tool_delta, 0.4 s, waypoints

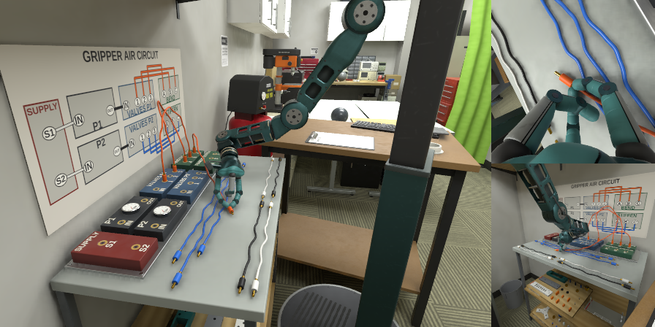R -53 472 843, -1 86 -51, -26 49 83, 15, tips 0 30 107, 7 4 149, -9 5 150. Base. Camera 1350, 0 36 93, 100 0 0

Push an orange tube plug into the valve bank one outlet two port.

R499500500500500500499t500500498i482490487m512493491 B500500500
